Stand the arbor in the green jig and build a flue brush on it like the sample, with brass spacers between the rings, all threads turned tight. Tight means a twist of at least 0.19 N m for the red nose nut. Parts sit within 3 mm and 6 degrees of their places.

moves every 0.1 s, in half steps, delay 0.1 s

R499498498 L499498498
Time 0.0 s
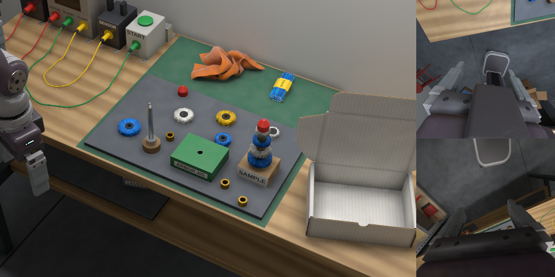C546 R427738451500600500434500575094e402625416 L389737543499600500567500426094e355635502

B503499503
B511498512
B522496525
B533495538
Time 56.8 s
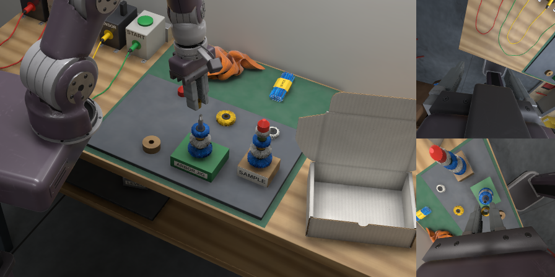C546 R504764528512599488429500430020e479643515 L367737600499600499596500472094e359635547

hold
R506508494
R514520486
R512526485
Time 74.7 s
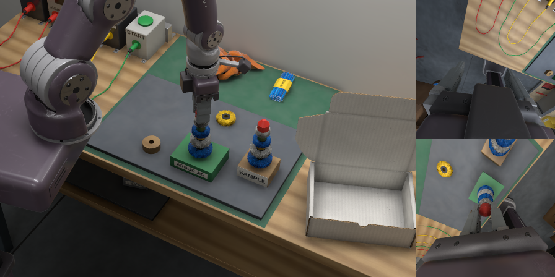C546 R505771526500600500525500403026e489648512 L367737600500600499596500472094e359635547

R499498498
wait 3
R499498498500504500500
R499500498499522498500
R497502499499546498500
R497502499499574498500
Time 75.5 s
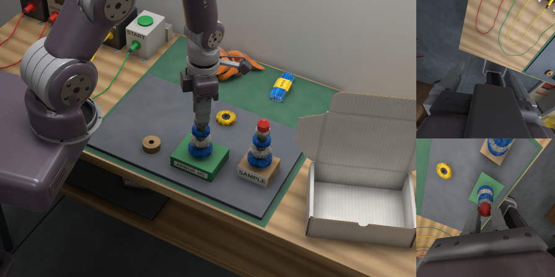C546 R506771526500600500519500402026e489648512 L367737600500600499596500472094e359635547

R499502498500596500500
R499502498500606500500
R499502498500608500500
R499502498500608500500
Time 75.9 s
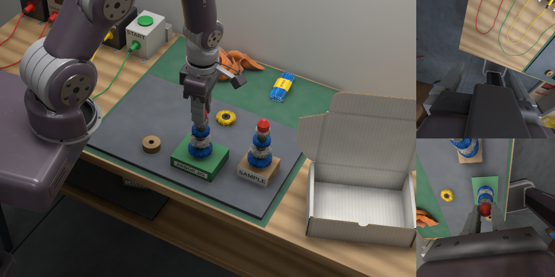C546 R505771526500600500456500410026e489648512 L367737600500600499596500472094e359635547

R499502498500608500500
R499502498500608500500
R499502498500610500500
R499502498500608500500
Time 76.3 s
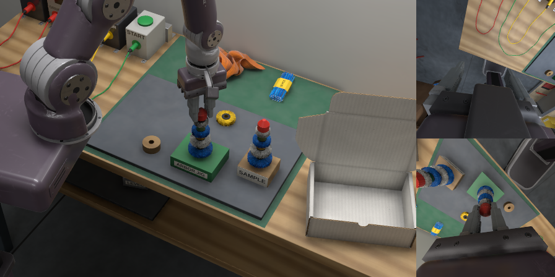C546 R505772526500600500405500468026e488648512 L367737600500600499596500472094e359635547

R499502496500610500500
R499502496500610500500
R499502496500608500500
R499502498500608500500
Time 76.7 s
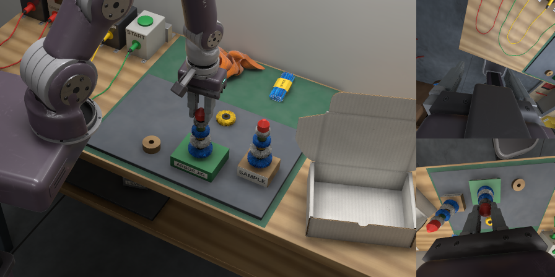C546 R505772526500600500411500546026e488648512 L367737600500600499596500472094e359635547

R499502498500608500500
R499502496500608500500
R499502496500608500500
R499502498500610500500
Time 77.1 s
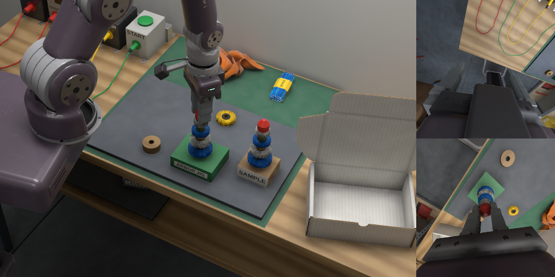C546 R506772526500600500470500595026e488648512 L367737600500600499596500472094e359635547

R499502498500608500500
R499502498500608500500
R499502498500608500500
R499502498500608500500
